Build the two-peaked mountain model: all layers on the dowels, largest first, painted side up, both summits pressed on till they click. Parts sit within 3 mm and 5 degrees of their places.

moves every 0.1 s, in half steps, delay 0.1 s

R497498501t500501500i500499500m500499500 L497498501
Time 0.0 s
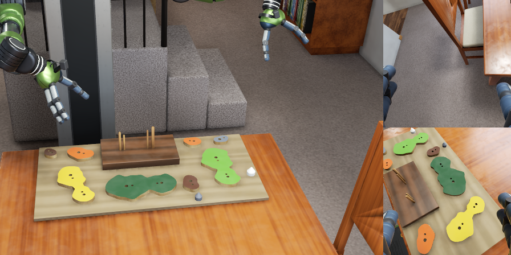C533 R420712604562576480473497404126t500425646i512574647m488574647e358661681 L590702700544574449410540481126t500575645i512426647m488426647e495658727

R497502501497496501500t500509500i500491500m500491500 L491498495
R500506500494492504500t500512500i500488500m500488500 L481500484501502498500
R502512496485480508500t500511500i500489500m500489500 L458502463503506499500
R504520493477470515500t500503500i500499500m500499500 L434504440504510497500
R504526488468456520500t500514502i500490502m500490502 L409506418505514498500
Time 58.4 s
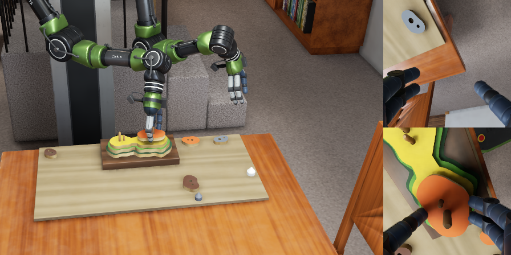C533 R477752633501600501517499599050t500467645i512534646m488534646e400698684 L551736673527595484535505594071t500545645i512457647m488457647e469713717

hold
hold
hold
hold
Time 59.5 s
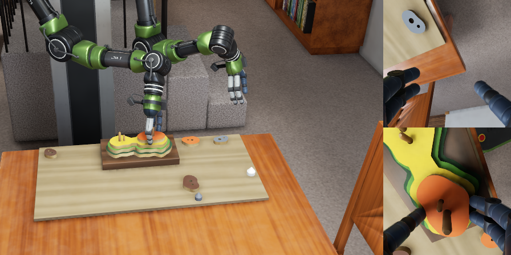C533 R476753633501600501517499599057t500463645i512537646m488537646e399698684 L551736672527595484535505593071t500545645i512457647m488457647e469713717

R495438502498502499500t500503500i500495500m500496500 L451518424496514503500
R484428501496508494500i500496500m500496500 L438524401496518503500
R466428501490516488500t500503500i500497500m500497500 L430526386494520504500
R439444501483530476500t500502500i500498500m500498500 L423530378494522504500
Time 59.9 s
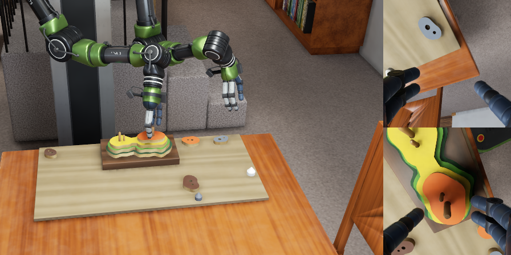C533 R476747633501600501517499598061t500461645i512539646m488539647e399699684 L547738664526595482539506592071t500545645i512457647m488457647e468713716

R411460500478544464500t500507499i500494499m500494499 L422530375494522504500
R386476500478558455500t500502500i500499500m500498500 L421530373494522504500
R369486498480568452500t500507499i500495499m500495499 L421530373494522504500
R355492498486574453500t500497501i500500501m500500501 L421530373494522504500
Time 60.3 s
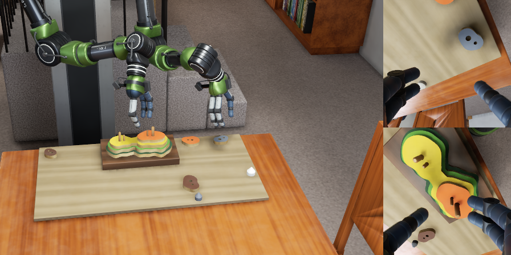C533 R465738632517598489537504593050t500467645i512534646m488534646e386706689 L534743642522595477551509586071t500545645i512457647m488457647e469713710

R347494497494578459500 L421530373495522502500
R341494496502582465500 L421530373495522502500
R337494494506584470500m500501500 L421530373495522502500
R335496495507586472500 L424530376495522502500
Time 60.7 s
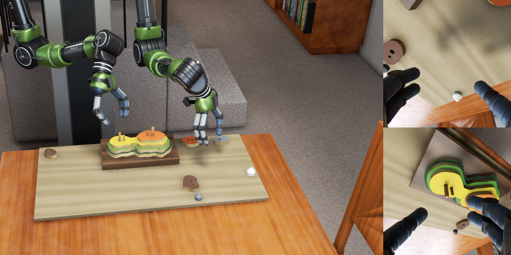C533 R443737631532591474571495570052t500465646i512534647m488534647e366713697 L523748621518594472560512579071t500545645i512457647m488457647e470711701

R336496496505586473500 L426528380493520501500
R338496497501584471500 L436524396493518501500
R344496497497580470500 L446518417495516502500
R364496498497570471500 L466510447
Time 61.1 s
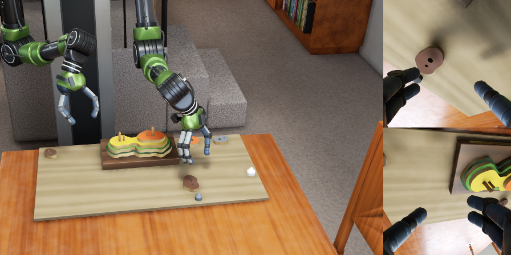C533 R418736629532587462593479531053t500465646i512534647m488534647e352714705 L512753602514594468568514572071t500544645i512457647m488457647e469707690

R388496499498556477500 L480504472
R428496500499536484500
hold
hold
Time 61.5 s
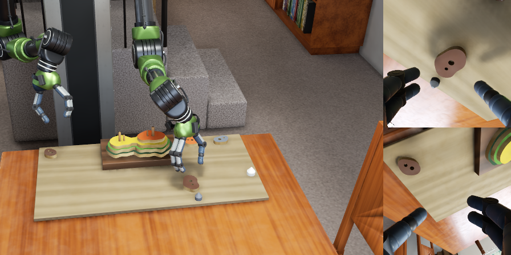C533 R399735627530582451594466500053t500465646i512534647m488534647e343713714 L507755595512593466571515568071t500544645i512457647m488457647e469705686

hold
hold
L501504498506500501500
L502512496513500505500
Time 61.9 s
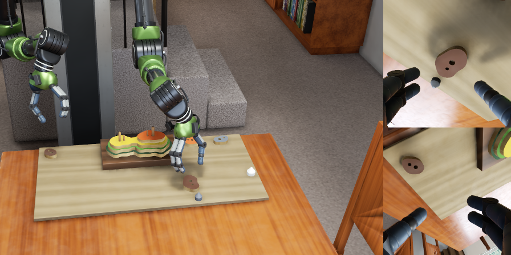C533 R397735627529581450594465497053t500465646i512534647m488534647e342713715 L507755595512593466571516568071t500545645i512457647m488457647e469705686

L504524488527500509500
L505534485538500513500
L507540481544500515500
L506542483542500515500
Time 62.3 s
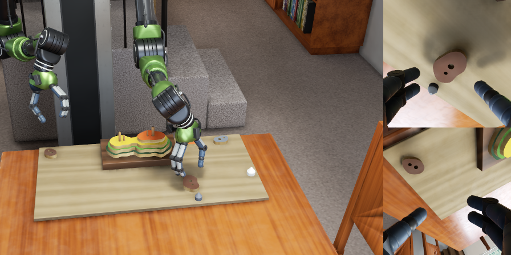C533 R397735627529581450594465497053t500465646i512534647m488534647e342713715 L508758594508597477571511570071t500545645i512457647m488457647e471701678

L505540489535500511500
L503538495525500508500
R498498504 L500532500
L499526502t500496500i500504500m500504500
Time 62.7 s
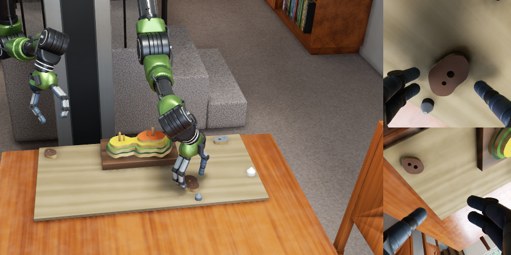C533 R397735627529581450594465497053t500465646i512534647m488534647e342713715 L509765591501600497571501571071t500544645i512457647m488457647e475689662

L498518504t500488500i500512500m500512500
Lt500488500i500512500m500512500
Lt500488500i500512500m500512500
Lt500497500i500502500m500503500
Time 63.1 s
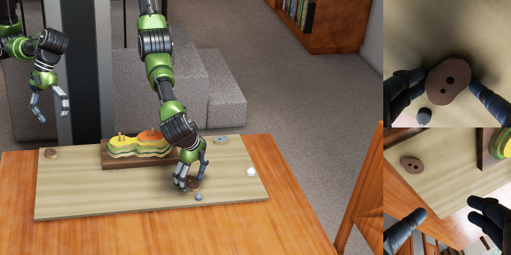C533 R397735627529581450594465497053t500465646i512534647m488534647e342713715 L509769591500600500570500571053t500536646i512465647m488465647e476685659

Lt500493498i500506499m500505499
Lt500489497i500508498m500507498
Li500509498m500508498
Lt500489497i500513497m500509498
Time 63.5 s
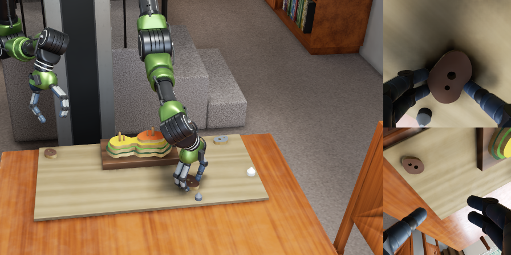C533 R397735627529581450594465497053t500465646i512534647m488534647e342713715 L509769591500600499570500571042t500529645i512469646m488472646e476685659

Lt500489498i500514497m500507499
hold
hold
L499494502t500490498
